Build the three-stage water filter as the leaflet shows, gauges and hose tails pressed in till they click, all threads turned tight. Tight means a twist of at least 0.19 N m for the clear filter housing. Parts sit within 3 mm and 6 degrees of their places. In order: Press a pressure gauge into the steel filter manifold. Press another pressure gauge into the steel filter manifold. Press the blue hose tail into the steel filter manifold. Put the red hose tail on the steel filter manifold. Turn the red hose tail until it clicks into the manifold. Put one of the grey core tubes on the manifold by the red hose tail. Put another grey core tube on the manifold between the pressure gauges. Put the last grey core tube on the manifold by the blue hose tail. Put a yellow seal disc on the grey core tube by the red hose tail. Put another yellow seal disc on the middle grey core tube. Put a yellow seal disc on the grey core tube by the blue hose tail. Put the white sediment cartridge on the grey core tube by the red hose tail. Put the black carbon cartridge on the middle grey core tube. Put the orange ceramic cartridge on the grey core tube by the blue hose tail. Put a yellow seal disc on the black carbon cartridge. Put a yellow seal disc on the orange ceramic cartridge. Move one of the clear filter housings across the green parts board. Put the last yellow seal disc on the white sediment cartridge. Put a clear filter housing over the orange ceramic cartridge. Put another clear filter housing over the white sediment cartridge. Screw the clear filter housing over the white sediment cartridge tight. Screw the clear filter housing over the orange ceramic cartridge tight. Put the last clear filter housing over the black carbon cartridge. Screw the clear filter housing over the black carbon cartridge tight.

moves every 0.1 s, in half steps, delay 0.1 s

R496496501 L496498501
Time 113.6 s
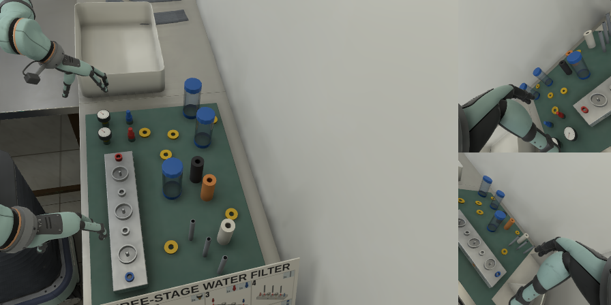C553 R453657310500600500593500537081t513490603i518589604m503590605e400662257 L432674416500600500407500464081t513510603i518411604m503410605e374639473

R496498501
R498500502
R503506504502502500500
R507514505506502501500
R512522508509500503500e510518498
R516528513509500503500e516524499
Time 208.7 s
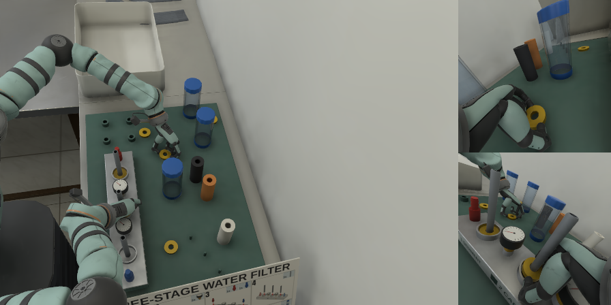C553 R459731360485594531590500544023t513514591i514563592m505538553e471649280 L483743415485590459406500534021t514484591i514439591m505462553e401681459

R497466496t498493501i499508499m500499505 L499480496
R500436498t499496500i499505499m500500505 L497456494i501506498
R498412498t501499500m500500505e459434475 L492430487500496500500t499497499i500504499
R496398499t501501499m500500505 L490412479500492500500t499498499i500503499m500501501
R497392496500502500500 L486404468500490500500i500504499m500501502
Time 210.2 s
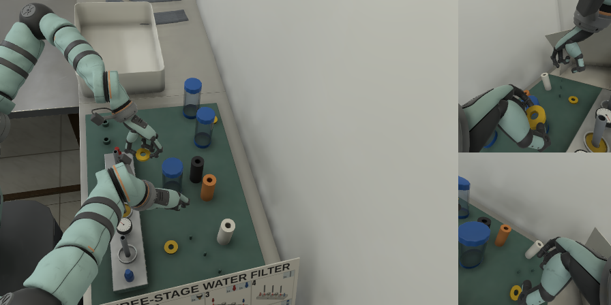C553 R493697347495599516600505502032t513509591i513570591m505537562e455627270 L472694379498590457400501507021t514484591i514439591m505462553e399652453

R587526465483534497500 L484486395498484500500
R588528467485532496500 L486494395498484500500
R584534467487528496500 L488502396498486500500
R564536473489520496500 L490508396498486500500
R541534481493512497500 L493514398498488500500
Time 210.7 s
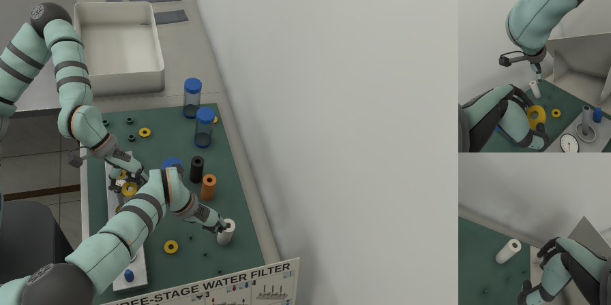C553 R517704338498600503596502471032t513509591i513570591m505537562e461634281 L469692351504590457400500493021t514484591i514439591m505462553e415639435

R520522488 L494520406498490500500
L495524422500492498500e542488414
L496526452500496498500
L496524478
L497516494t500495499i501507498
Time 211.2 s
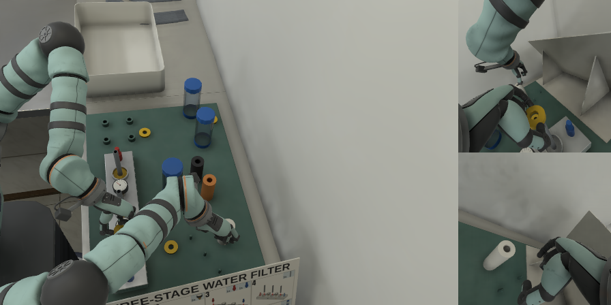C553 R523709336500600501594501466032t513509591i513570591m505537562e464638283 L468698328507590458401500484021t514484591i514439591m505462553e428634412

Lt500498499i501505499
Lt500499499i501504499m500501501
hold
Lm500501502
Li500504499
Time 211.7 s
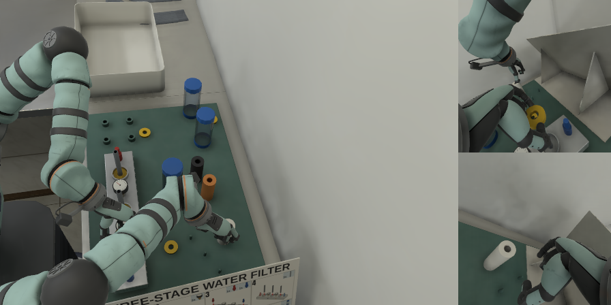C553 R523709336500600500594500466032t513509591i513570591m505537562e464638283 L468701327507590457401500484021t514484590i514439592m505463554e429635410

hold
hold
hold
hold
R496496503 L496498503
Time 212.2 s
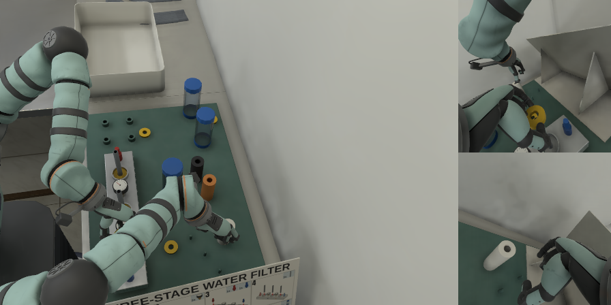C553 R523710336500600500594500466032t513509591i513570591m505537562e464638283 L468701327507590457401500484021t514484590i514439592m505463555e429635410

hold
hold
hold
hold
Rt501499503i500502504m500500503
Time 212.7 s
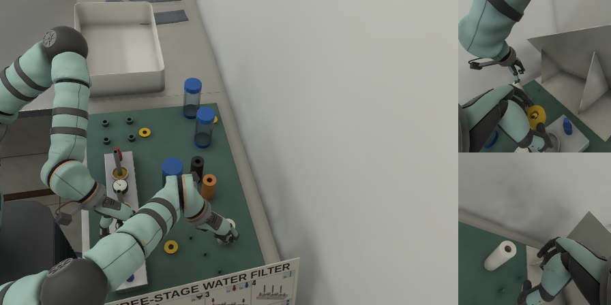C553 R523709336500600500594500466032t513509591i513570591m505537562e464638283 L468701328507590457401500484021t514484590i514439592m505463555e429635411

Rt502494509i501508511m499504519
Rt502487512i503515513m498524537
Rt498483509i504514509m498544538
Rt499486505i505510503m499545525
Rt500493501m500534508
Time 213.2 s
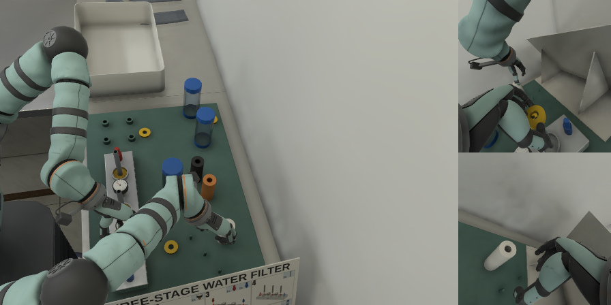C553 R523709336500600500594500466059t514498602i515585604m503554597e464638283 L468701328507590457401500484021t514484590i514439592m505463555e429635411

Rt500497500m500518501
hold
R500496502t499504501i500498501m500496500
R510494512t499509501i500492501m500489500 L498504498
R522492525t500514501i500488501 L496510499
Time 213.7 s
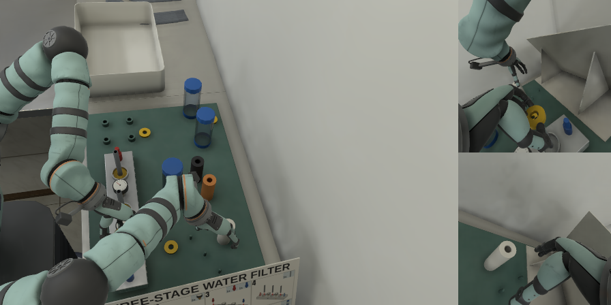C553 R523709336500600500594500466081t513491604i518589604m503589606e464638284 L468701328507590457401500484021t514484590i514439592m505463555e429635411

R533496539t500513500i500488500m500489499 L496512501
R538502546t500510500i500489500m500494500 L498512500
R529510538t500504500i500496500m500495500 L498506500
R516516524500500498500t500502500i500499500m500499500
R504510510t500506500i500498500m500498500
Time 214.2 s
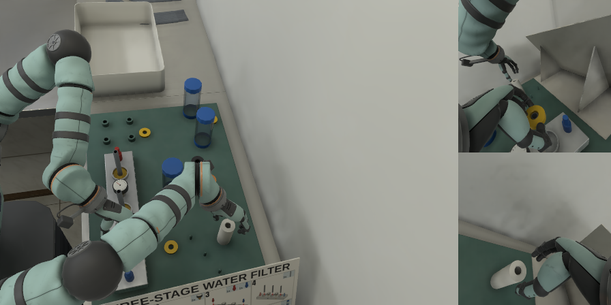C553 R532710346499600500594501466054t513507605i518572606m503574605e467646294 L468704328507590457401500484021t514484590i514439592m505463555e431636410

Rt500501500i500498500m500498500
Rt500503500
Rt500498500m500498500
L498502500
L498518500
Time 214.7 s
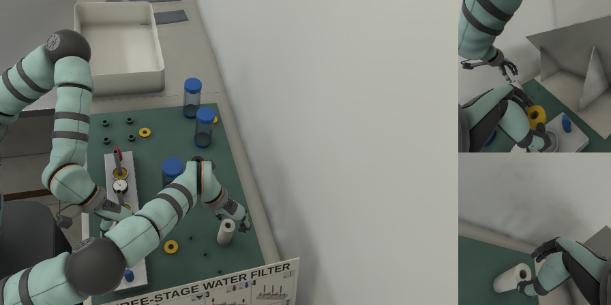C553 R533712347500600500594500466049t513509605i518571606m503571605e468648296 L468704328507590457401500484021t514484590i514439592m505463555e431637410

L498536500t499498500i501505498
L498554500
L498568498
L498572498
R498500500 L498568500
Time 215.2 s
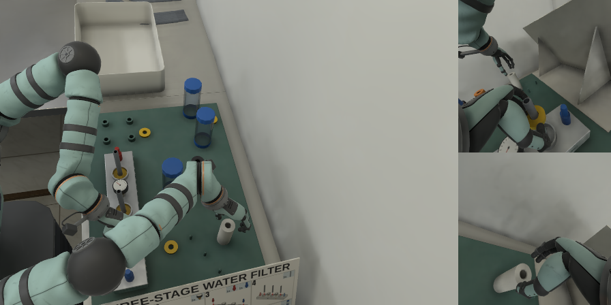C553 R533712347500600500594500466050t513508605i518571606m503571605e468648296 L468716328507590457401500484021t513484591i514439591m505463555e437644408

R498518498 L496556501e523542492
R495538497t500502500i500498500m500497500e506518509 L496540501t500498499i500503499
R495544497t500504500i500495500m500495500 L498522498t500499500i500501500
R496536499m500495500 L498508498t500501500i500499500
R496520499t500504500i500495500m500495500 L498500500t500502500i500499500
